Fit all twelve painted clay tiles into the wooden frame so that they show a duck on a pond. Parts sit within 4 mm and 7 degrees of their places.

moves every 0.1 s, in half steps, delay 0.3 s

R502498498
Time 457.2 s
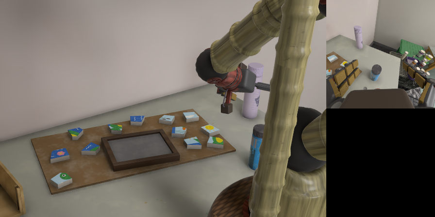C527 R575641547558556560580475446132e577537437

hold
R502498500
R500498502499504504500
R497498506500506508500
R493498513499510514500
R488500518500516520500
R483504523499522528500
R478508530500526535500
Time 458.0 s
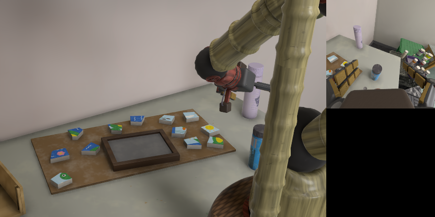C527 R574642548557558558579478443132e576537438

R475510536499530538500
R472514539498534544500
R470518541499538549500
R469520543501538549500
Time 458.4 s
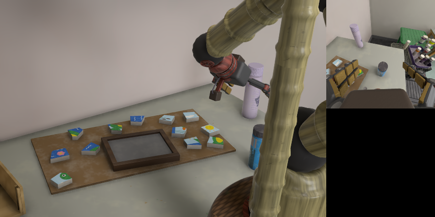C527 R570643554553570548571494430132e572535446

R467524545501538549500
R467526545498538551500
R467530543498536551500
R467532543501536549500
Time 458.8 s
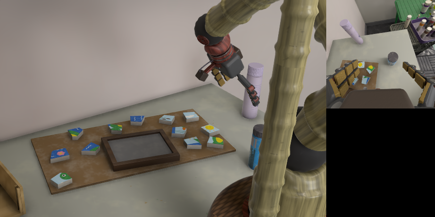C527 R563648563538586534547514413132e568534457

R467536543501538549500
R465536542500538551500
R465538542500538551500
R465542542501538549500
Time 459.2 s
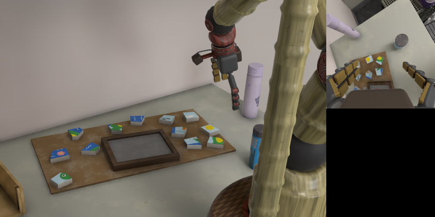C527 R555655573514596526514524404132e568536469

R465544542499538549500
R466546540499536549500
R468544539501534547500
R471542533502532543500
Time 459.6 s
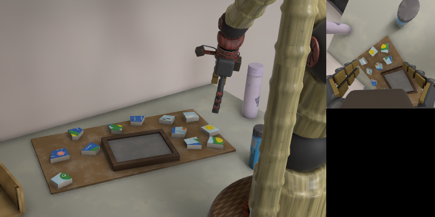C527 R548664583487596525478522405132e569541480

R475536526501528537500
R478528520502524531500
R483522515502518523500e505530517
R486514508501512516500e503518519
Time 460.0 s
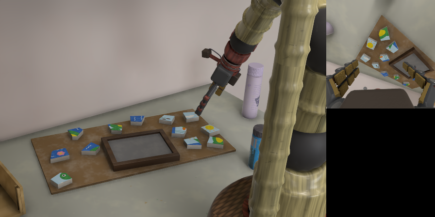C527 R541674592465589530450509414132e571550488

R491508502502506511500
R496502499
hold
R499496496500502500500
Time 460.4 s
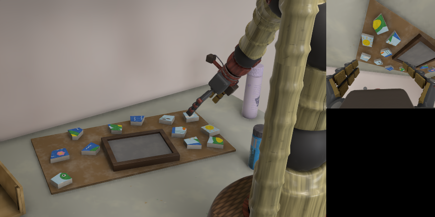C527 R538678596456583535439500421132e572554491

hold
R498498498500500500500
hold
R501496496
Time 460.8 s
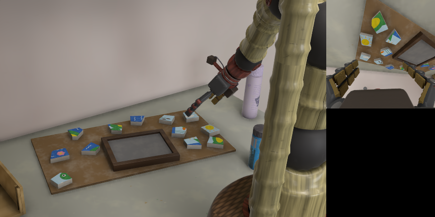C527 R538679596455582536438500422132e572554491

R501496496500500500460
R497496495500500500460
R493496495500498500460
R478496488500496500500
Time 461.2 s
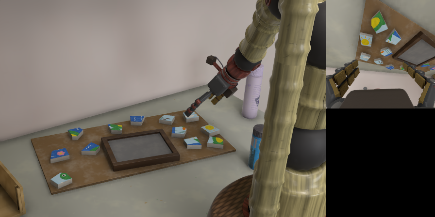C527 R538679596455582536438500422132e572555491

R457496478500492500500
R431498466502488500500
R409496456502482500460
R392498449500480500460
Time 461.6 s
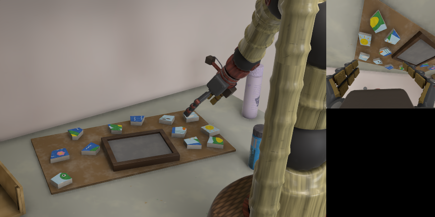C527 R535679595454582534439500420130e571554490

R386496448500478502460
R384498447500478502460
R382498447500476502464
R382500445500476502500
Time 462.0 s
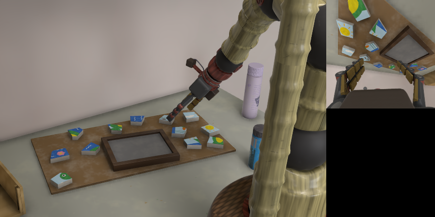C527 R515679586451582529450501414097e564553488

R382500445500478502500
R386498448500478502500
R389498450500478502500
R405498455500480502500
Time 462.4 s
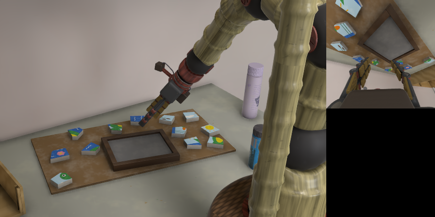C527 R490680575446582520465500406060e555553488

R425498465500486502500
R454498477500490502500
R478496488
R493494495
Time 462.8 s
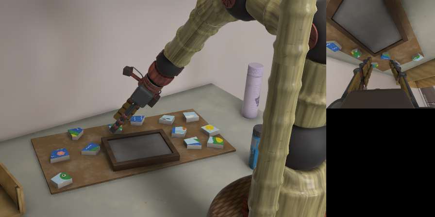C527 R468680566444582512479500402056e546554488

hold
hold
hold
hold
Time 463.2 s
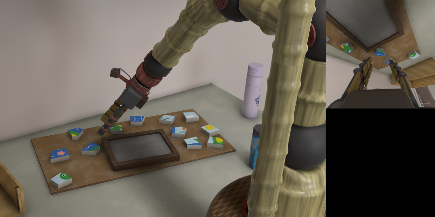C527 R463680563443582511482500402056e545555488

hold
R505496497
R505494497
hold
hold
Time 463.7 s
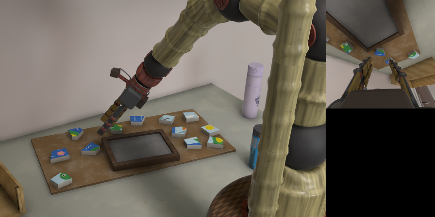C527 R463680563443582511482500402056e545555488

hold
R496496499502496498495
R486496497503492493500
R465498491506486481500
R445502488510478471500
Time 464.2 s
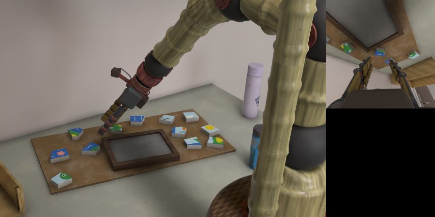C527 R463680563443582511482500402056e545555488

R426508484511468463500
R418514482510462459500e403522528
R416518482506462456500
R422520483506462458500
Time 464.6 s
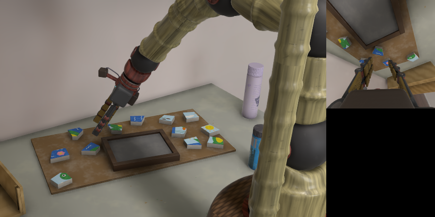C527 R455680562455589508495507400051e533552493

R428518484503462462500
R434520485500464465500
R451520489499474475500
R471520492499484485500
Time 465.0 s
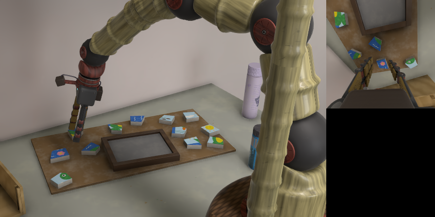C527 R437685558483598503526507404051e512562497

R491516496499492494500
R500512498
R504508501
R502504500
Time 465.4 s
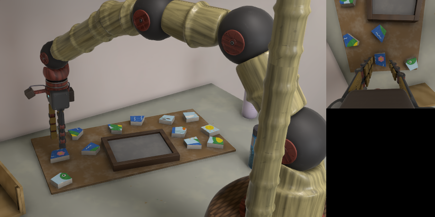C527 R427690557500600500543500410051e501572499

hold
hold
hold
hold
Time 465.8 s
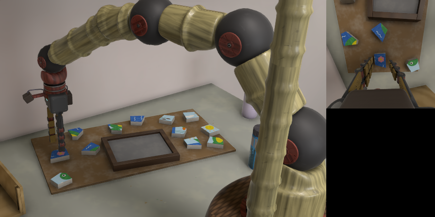C527 R427692556500600500543500410051e501573499

hold
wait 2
R506496501
hold
R504494499
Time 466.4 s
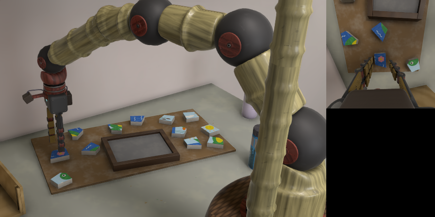C527 R426692556500600500543500410051e501573499

hold
R502496498
hold
hold
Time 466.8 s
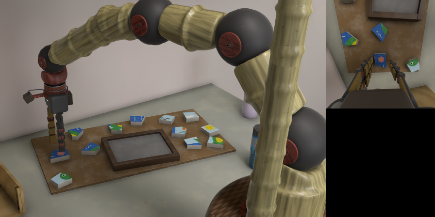C527 R427692556500600500543500410051e501573499

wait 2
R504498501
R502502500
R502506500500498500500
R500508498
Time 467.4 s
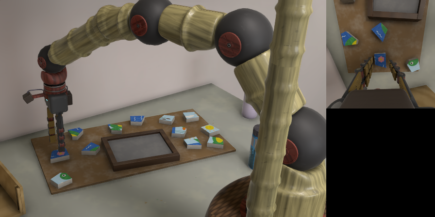C527 R427692557500600500543500410051e501573499

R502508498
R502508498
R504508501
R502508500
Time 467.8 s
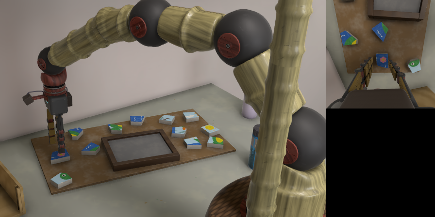C527 R426694557500600500544500410051e500575499

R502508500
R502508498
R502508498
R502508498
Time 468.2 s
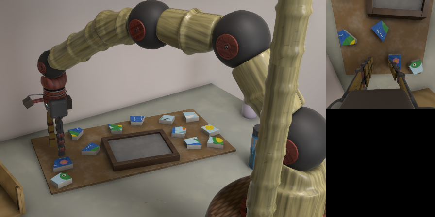C527 R426697557500600500544500410051e500576500

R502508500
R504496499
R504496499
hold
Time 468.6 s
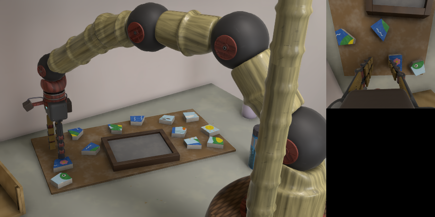C527 R426699557500600500544500410052e499578500

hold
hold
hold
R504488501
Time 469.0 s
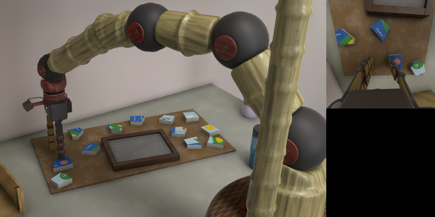C527 R426699557500600500544500410051e499577500

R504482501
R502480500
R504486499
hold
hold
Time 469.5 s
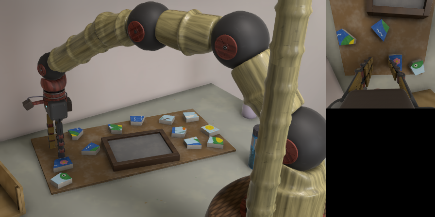C527 R426697557500600500544500410051e500576500

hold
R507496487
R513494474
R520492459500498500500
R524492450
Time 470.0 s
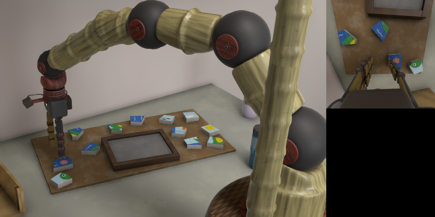C527 R426696557500600500544500410051e500575499

R521494453
R515496466
R509496483
hold
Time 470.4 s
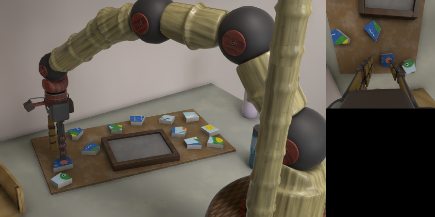C527 R430696548500600500545500411051e503569494

hold
hold
hold
hold
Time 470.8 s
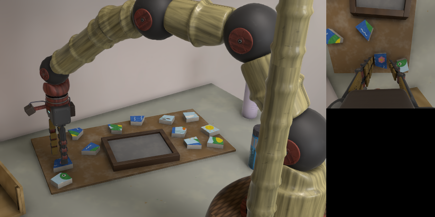C527 R431696545500600500545500411051e503568493

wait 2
R502498500
R502502500500498502500
R502504500
R504506499
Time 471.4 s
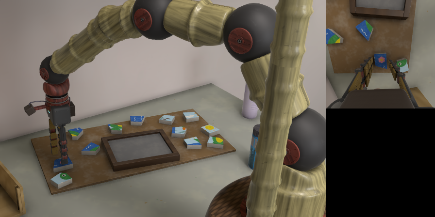C527 R431696545500600500545500411051e503568493

R504508499
R504508499
R502508500
R502506500500500500500
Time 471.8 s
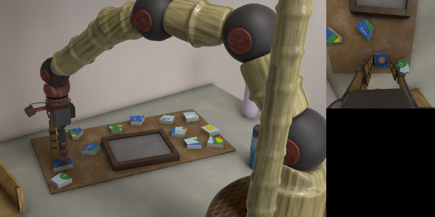C527 R431698545499600500545500411051e503569494

R504506501
R504506501
R504506499
R502508498
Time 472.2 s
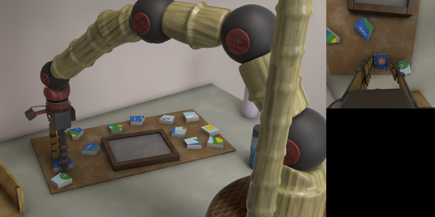C527 R431700545500600500545500411051e502570494

R502508498
R502508500
R502506500
R504506501
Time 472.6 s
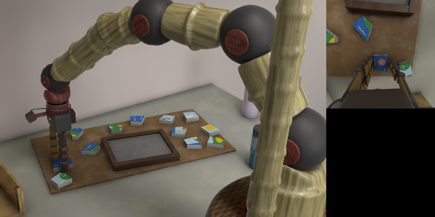C527 R431702545500600500545500411051e501572494

R504496499
hold
hold
hold
